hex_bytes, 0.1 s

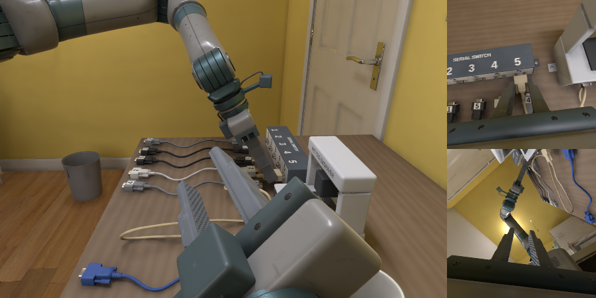R -16 148 271, -25 0 97, -68 71 -17, 36. L 104 337 648, 48 88 3, 6 0 -100, 31. Camera 373, 0 40 92, 100 0 0

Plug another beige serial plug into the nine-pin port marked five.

7FE802802800800800B837F67FF7ED8008007FFFE1
